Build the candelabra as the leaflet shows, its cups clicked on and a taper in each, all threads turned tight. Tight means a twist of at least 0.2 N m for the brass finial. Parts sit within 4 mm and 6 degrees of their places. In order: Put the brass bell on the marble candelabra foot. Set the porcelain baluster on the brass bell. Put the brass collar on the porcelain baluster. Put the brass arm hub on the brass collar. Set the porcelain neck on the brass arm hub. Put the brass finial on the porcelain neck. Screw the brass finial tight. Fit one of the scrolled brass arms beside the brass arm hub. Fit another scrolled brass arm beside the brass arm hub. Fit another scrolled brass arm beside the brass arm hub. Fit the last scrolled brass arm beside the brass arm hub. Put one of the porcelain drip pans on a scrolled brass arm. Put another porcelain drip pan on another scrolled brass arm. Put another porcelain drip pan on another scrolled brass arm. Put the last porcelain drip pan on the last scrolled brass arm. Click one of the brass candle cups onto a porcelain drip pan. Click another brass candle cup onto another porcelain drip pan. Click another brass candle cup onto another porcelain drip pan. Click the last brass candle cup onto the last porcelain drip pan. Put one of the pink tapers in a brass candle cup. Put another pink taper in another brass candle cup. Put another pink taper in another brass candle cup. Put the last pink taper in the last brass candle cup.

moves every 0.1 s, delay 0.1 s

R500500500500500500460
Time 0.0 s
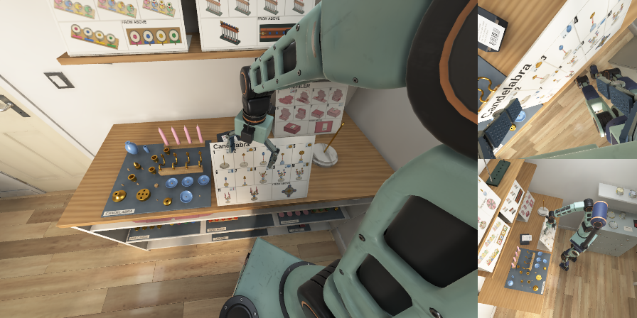C553 R511616336500600500589500454138e532503263 E527553

R500494500500500500460
R500485500500500500460
R500484500500500500460
R500492500500500500460
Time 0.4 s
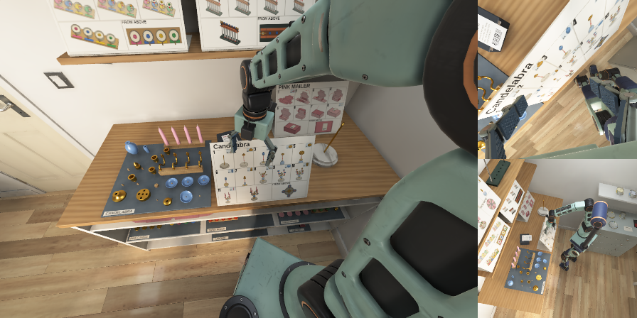C553 R511612336500600500589500454113e533503261 E527553

R500499500500500500471
R500501500
hold
hold
hold
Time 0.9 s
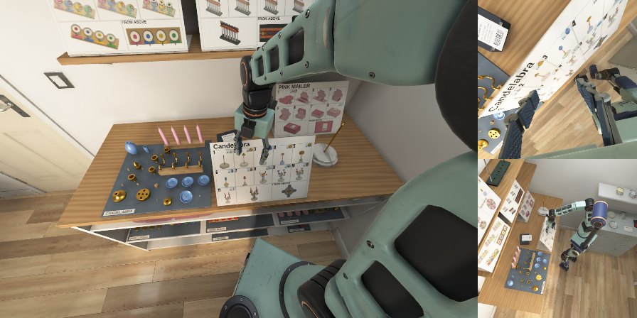C553 R512611336500600500589500454078e534502260 E527553

Re505500503
hold
Re506500502
hold
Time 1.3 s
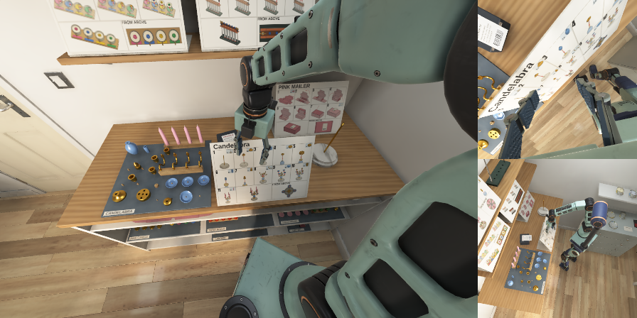C553 R512611336500600500589500454078e535502261 E527553

hold
hold
B500500501
B500503508
B499508521
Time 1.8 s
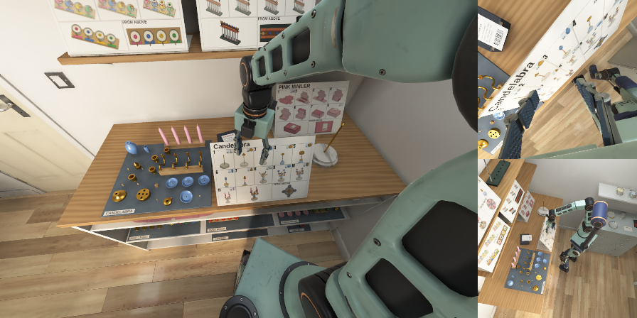C553 R511611336500600500589500454078e536502261 E527553

B498513535
B498517547
B498521557
B497524564
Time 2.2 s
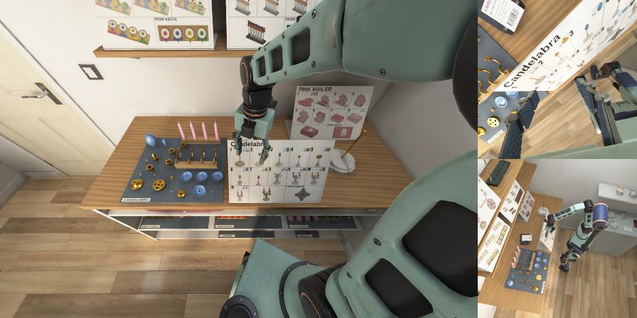C553 R511611336500600500589500454078e538502261 E527553

B496526570
B496526573
B496527574
B496525570
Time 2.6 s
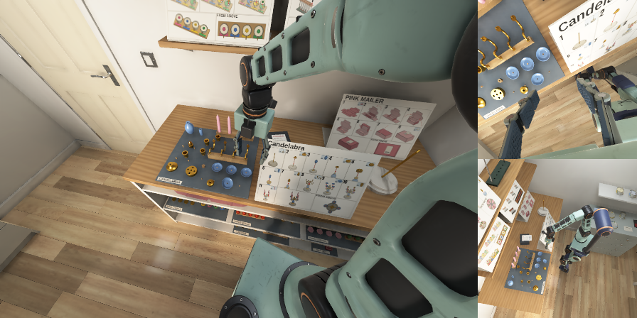C553 R512611336500600500589500454078e538502261 E527553

B496523565
B497520556
B498517545
B499512534
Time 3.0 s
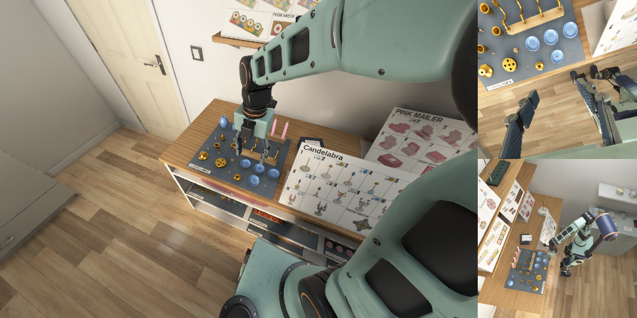C553 R512611336500600500589500454078e537502261 E527553

B499508522
hold
hold
hold
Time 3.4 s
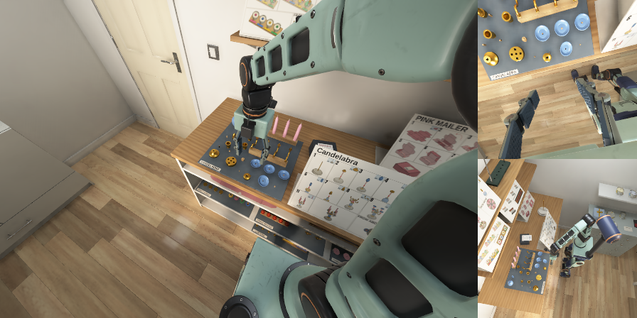C553 R512611336500600500589500454078e536502261 E527553

hold
hold
E497500
E479500
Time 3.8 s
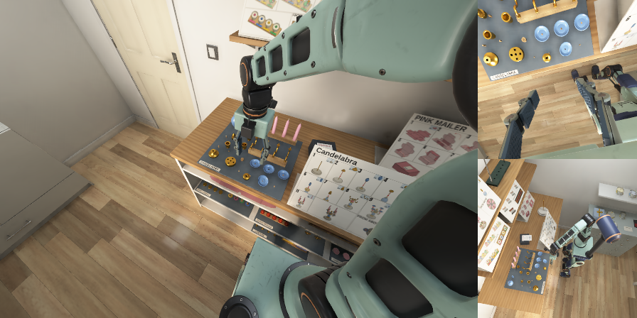C553 R512611336500600500589500454078e536502261 E527553

E449500
E417500
E397500
E397500
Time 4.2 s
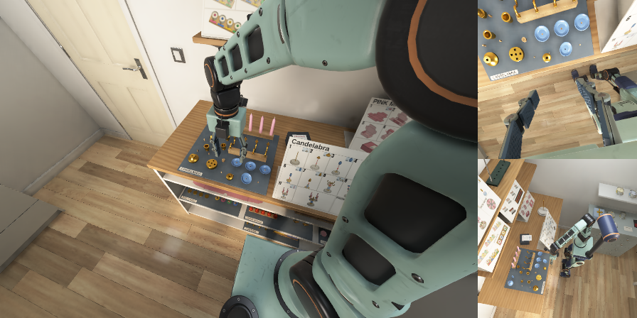C553 R487611335500600500597500475078e528502268 E513553

E417500
hold
hold
hold
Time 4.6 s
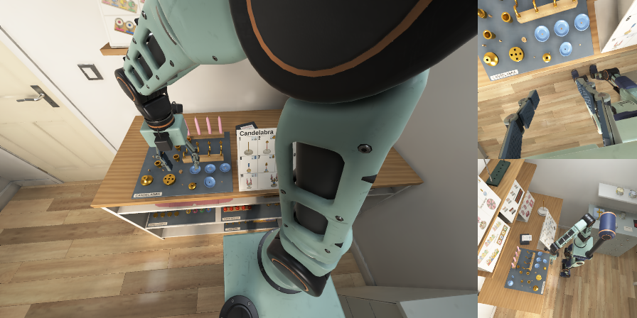C553 R453611325500600500600500509078e513502275 E494553

hold
hold
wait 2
R491507503502496500500
R482514505504491501500
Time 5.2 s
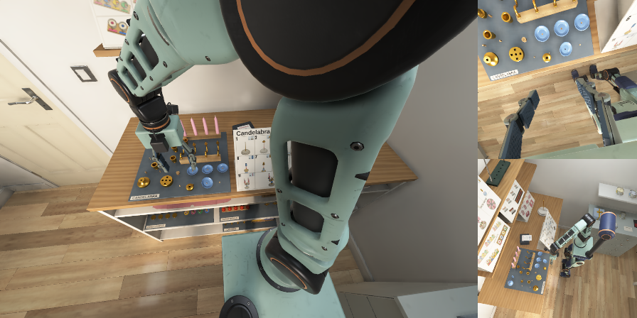C553 R451611325500600500599500511078e513502276 E493553

R474521507506487501500
R469524509507485502500
R467525509507484503500
R467525510507484503500
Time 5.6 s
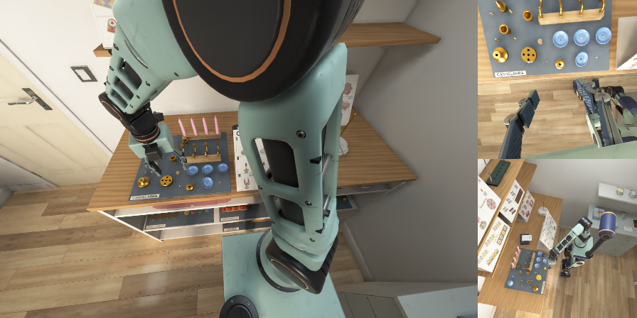C553 R439621328497600508595500531078e505505280 E493553

R468525509508484504500
R467526509508483504500
R468525509507483504500
R467525509506484505500
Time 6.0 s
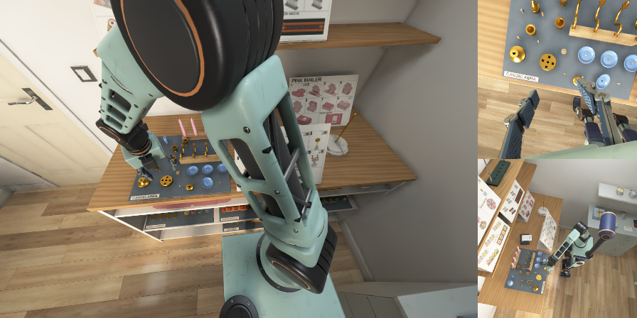C553 R425632333490598517584499554078e495510286 E493553

R467524509506484506500
R467525509506484506500
R467525509505484507500
R467525509505483507500
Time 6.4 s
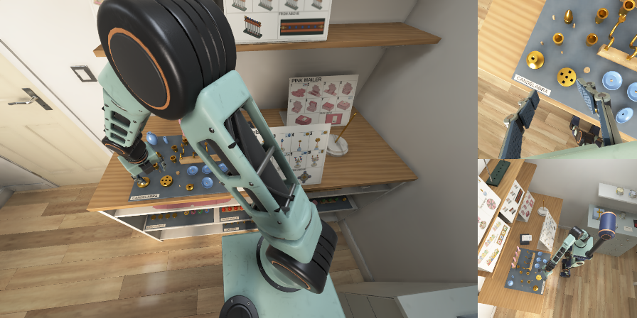C553 R411644337478595522569500572078e486518292 E493553

R468525510505484507500
R467525510505484507500
R467525510504484507500
R469524509503484508500
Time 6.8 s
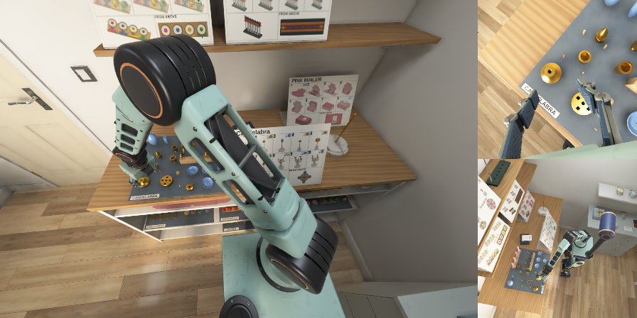C553 R396655341464591521549500587078e479527300 E493553

R475520508503487507500
R482514506502491505500
R490506502501495503500
hold
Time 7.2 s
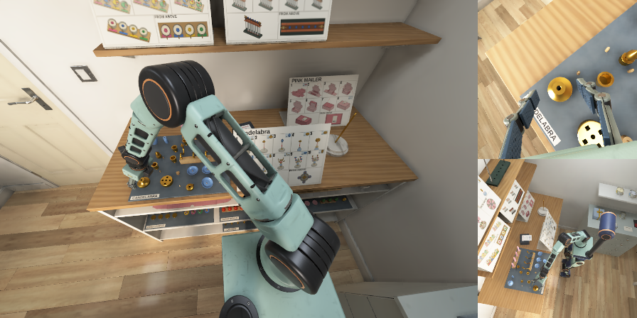C553 R386663344454587516533500594078e476538311 E493553

hold
hold
hold
hold
R499511501
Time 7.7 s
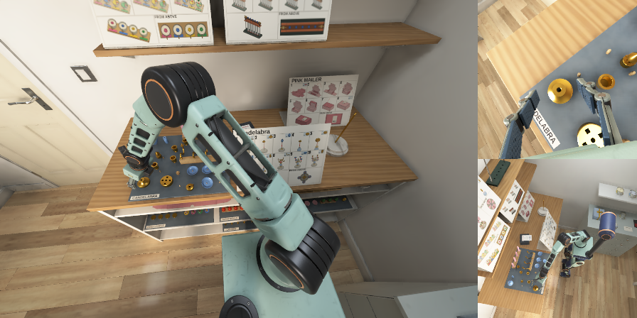C553 R386663344453587516533500594078e476539312 E493553

R498521503
R496523503
R495517502
R497509501
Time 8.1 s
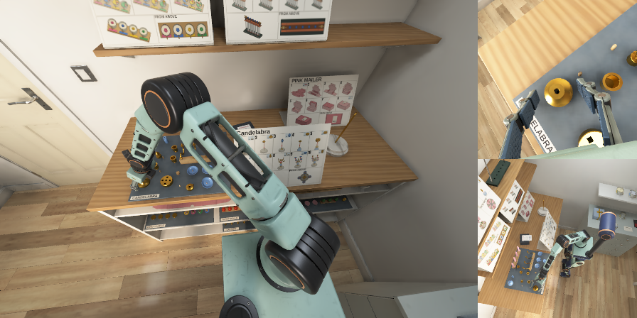C553 R385670344453587516533500594078e473544313 E493553

hold
hold
R501500500500500500468
hold
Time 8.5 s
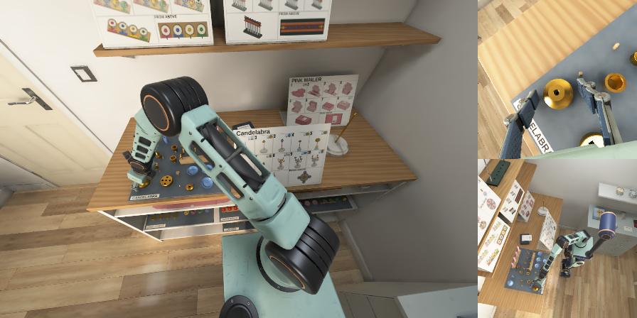C553 R384672345453587516533500594078e472546313 E493553

hold
hold
R500501500
hold
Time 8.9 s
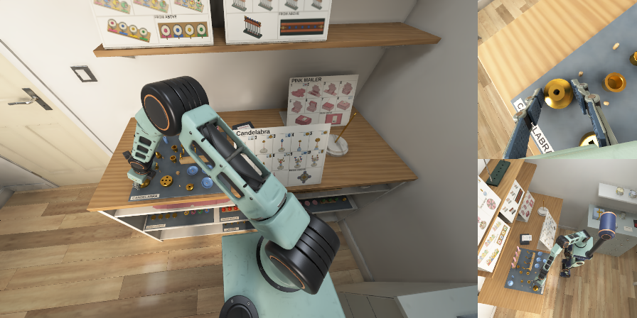C553 R384672345453587516533500594057e472546313 E493553

hold
hold
R500493500
R501484501
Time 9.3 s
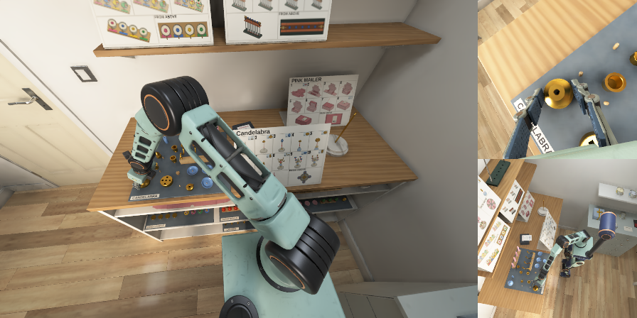C553 R384672345453587516533500594056e472546313 E493553

R508474506500502500500
R519470511500504500500
R531474517500506500500
R541480523500508500500
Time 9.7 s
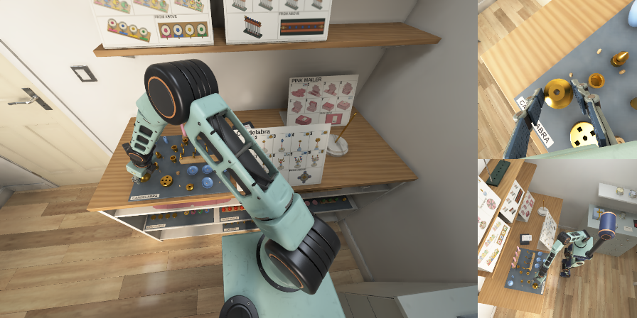C553 R390661348454587518537500593056e478538312 E493553

R545483526499509500500
R545482526499509500500
R545482525500509499500
R544483524500509499500
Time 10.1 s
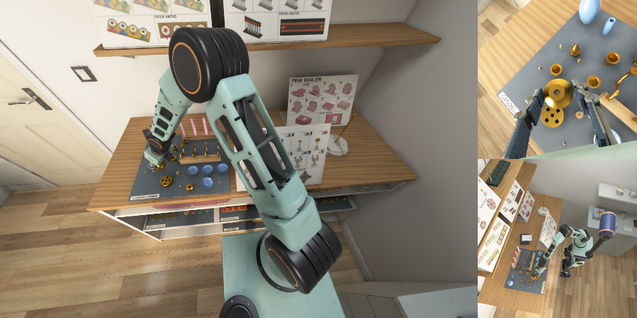C553 R410653359456587524549501587056e490528313 E493553

R544483525500509500500
R545483526500509500500
R545483525500509499500
R545482525500509499500
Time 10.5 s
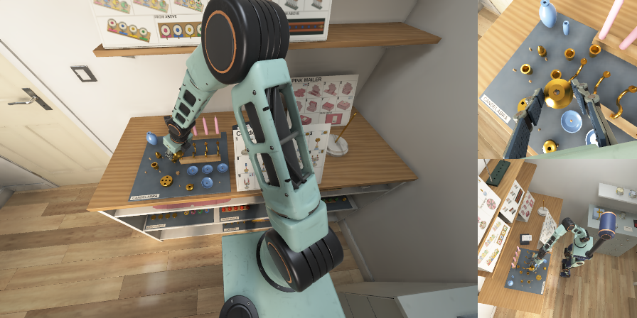C553 R430645370460586530561500579056e503521312 E493553

R545482526500509500500
R545483525500509500500
R546483525500509500500
R546482524500509500500
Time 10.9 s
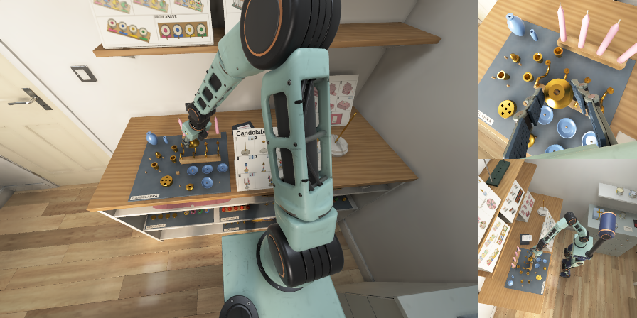C553 R450637380465587536571500570056e516516310 E493553

R547483522499510500500
R548484522500510500500
R549485520500509499500
R549485519500509500500
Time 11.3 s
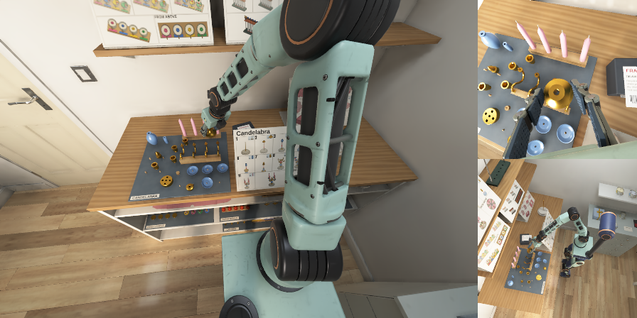C553 R471630390470587540580500559056e528512308 E493553

R551485518500510500500
R551486516500510500500
R551487514500509499500
R552488513500509499500
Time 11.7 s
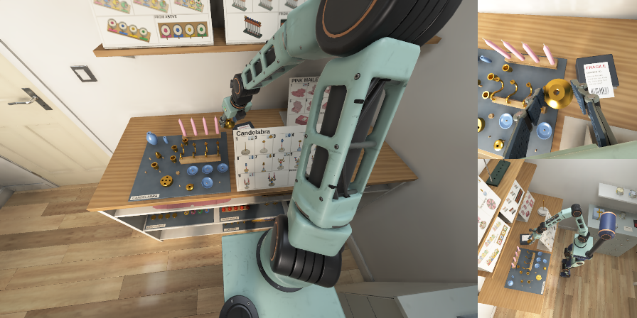C553 R493624397476587543588501547056e537510303 E493553

R553488512500510500500
R552488510500510500500
R553489509501509499500e516498491
R552490507501509499500
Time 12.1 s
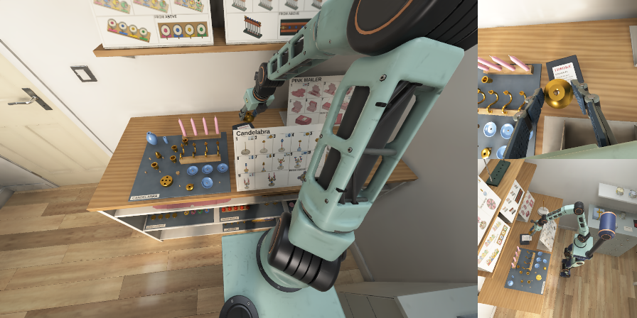C553 R516619402483587547594500534056e544509299 E493553

R553491506500510500500
R553491505500510500500
R555492503500509500500
R554493501500509500500
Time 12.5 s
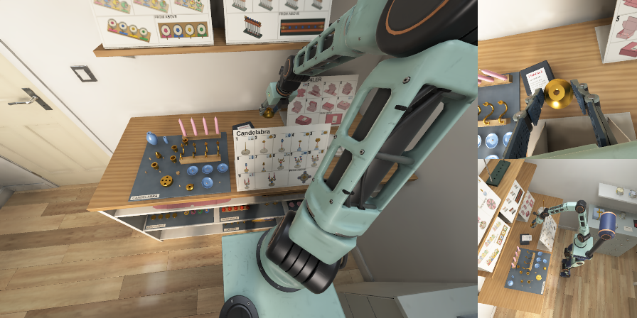C553 R539615404490587549598500520056e550509296 E493553

R555493501500509499500
R554493501500509499500
R555493501500510500500
R554494500500510500500
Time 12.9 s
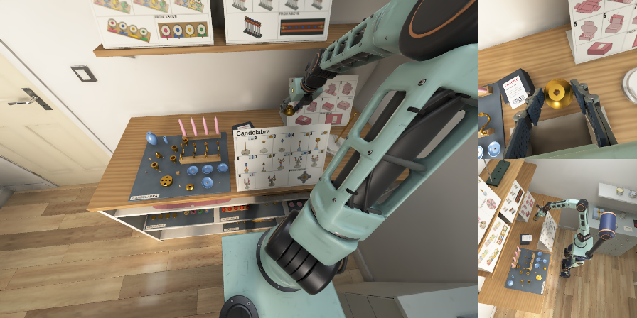C553 R563612405496587550600500507056e556509293 E493553

R554493501500509499500
R555492501500509499500
R555493501500510500500
R554494500500510500500
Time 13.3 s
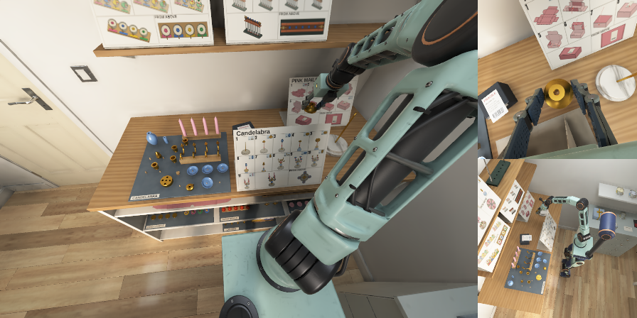C553 R587609405503587549600500493056e561511294 E493553

R554493500500509499500
R553493501501509499500e518510503
R553493501501509499500
R555493500500509499500
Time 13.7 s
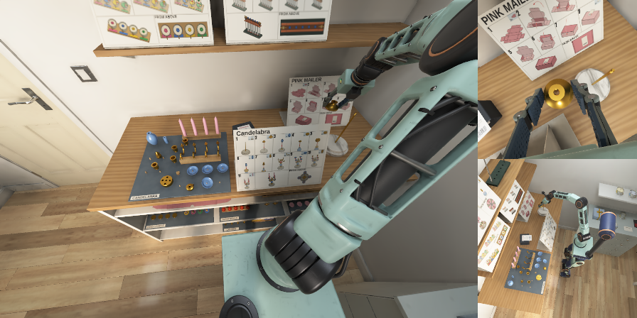C553 R611606405511587548598500479056e569515295 E493553

R554493500500509500500
R552493500501509500500
R542495500501508499500
R530496500500506499500
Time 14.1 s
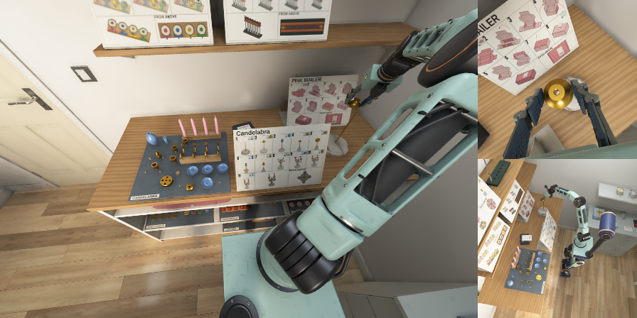C553 R634603405516587547594501466056e576522299 E493553

R516497501500503499500
hold
hold
hold
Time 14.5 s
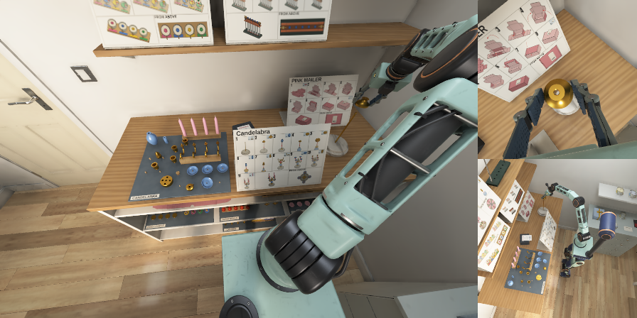C553 R640602405519587546593500463056e579525301 E493553

R500513500
R501525500501500500500
R501524500
R501517499
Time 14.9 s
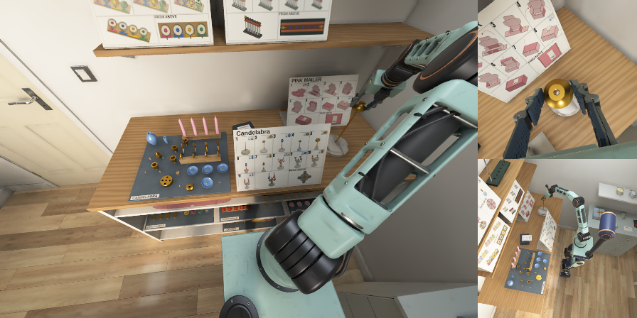C553 R640609405519587546593500463056e580526301 E493553

R500513499
R500510500
R500505500
hold
